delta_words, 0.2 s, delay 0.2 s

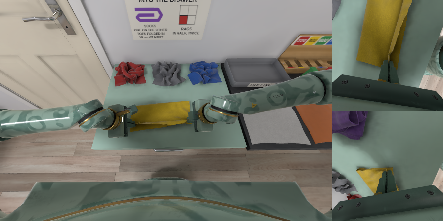R 104 489 233, -26 92 28, 4 30 -95, 2. L -144 491 213, 27 92 28, 11 26 -96, 2. Base. Head 0 60. Camera 1272, 0 87 50, 100 0 0

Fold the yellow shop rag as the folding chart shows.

R left 1 down 1 tipaway 0 open 18 L down 1 near 4 tipaway 0 open 24 B500500500 E500500
